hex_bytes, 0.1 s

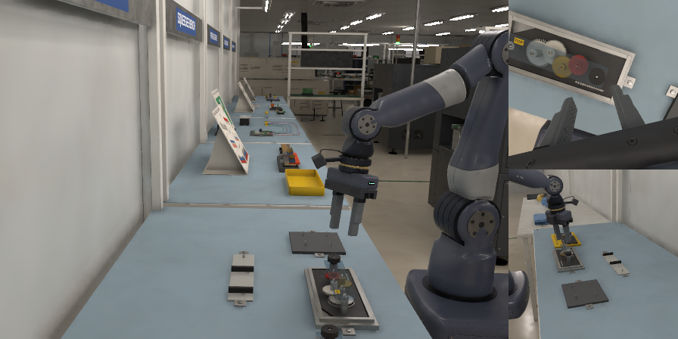R 199 349 1060, -12 99 -9, -56 0 83, 46. Camera 481, 0 21 98, 100 -2 0

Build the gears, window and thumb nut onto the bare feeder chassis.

7BF7D77738098CF803946
